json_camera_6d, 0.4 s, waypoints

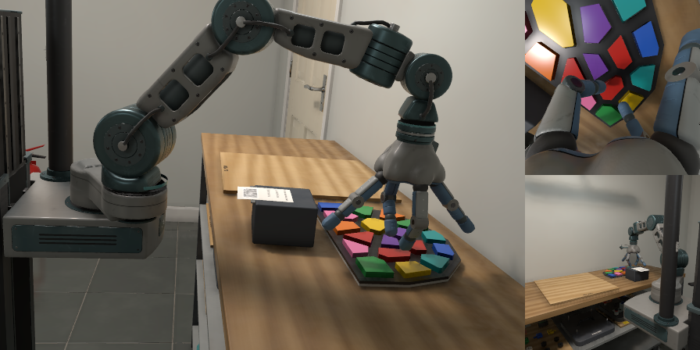R 229 98 874, -8 96 26, 17 27 -95, 37, tips 0 -28 158, 124 0 139, 0 28 158, -124 0 138. Base. Camera 359, 9 -96 -26
{"arm": {"position": [0.229, 0.098, 0.874], "rotation": [0.982, 0.037, 0.183, 0.166, 0.272, -0.948], "gripper": 0.037, "thumb": [0.000, -0.028, 0.158], "index": [0.124, 0.000, 0.139], "middle": [0.000, 0.028, 0.158], "ring": [-0.124, 0.000, 0.138]}, "base": [0.000, 0.000, 0.000]}

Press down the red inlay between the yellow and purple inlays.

{"arm": {"position": [0.235, 0.099, 0.903], "rotation": [0.990, 0.052, 0.129, 0.110, 0.270, -0.957], "gripper": 0.037, "thumb": [0.000, -0.028, 0.158], "index": [0.124, 0.000, 0.138], "middle": [0.000, 0.028, 0.158], "ring": [-0.124, 0.000, 0.138]}, "base": [0.000, 0.000, 0.001]}
